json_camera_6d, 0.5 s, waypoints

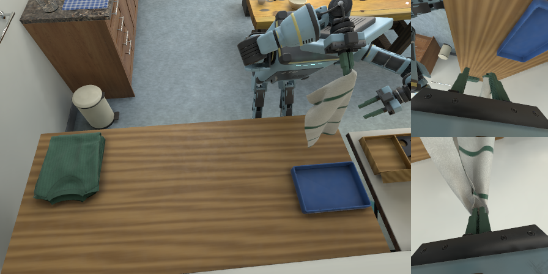R 462 -210 770, 10 99 -7, 99 -10 6, 3. L 711 -116 1066, -71 41 58, 11 87 -48, 45. Base. Camera 1172, 1 -49 -87
{"right": {"position": [0.462, -0.210, 0.770], "rotation": [-0.057, 0.073, 0.996, 0.993, -0.099, 0.064], "gripper": 0.003}, "left": {"position": [0.711, -0.116, 1.066], "rotation": [0.700, 0.277, 0.658, 0.108, 0.870, -0.481], "gripper": 0.045}, "base": [0.000, 0.000, 0.000]}

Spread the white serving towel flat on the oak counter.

{"right": {"position": [0.461, -0.210, 0.769], "rotation": [-0.056, 0.074, 0.996, 0.993, -0.100, 0.064], "gripper": 0.005}, "left": {"position": [0.711, -0.116, 1.066], "rotation": [0.700, 0.276, 0.658, 0.108, 0.870, -0.481], "gripper": 0.045}, "base": [0.001, -0.037, -0.001]}
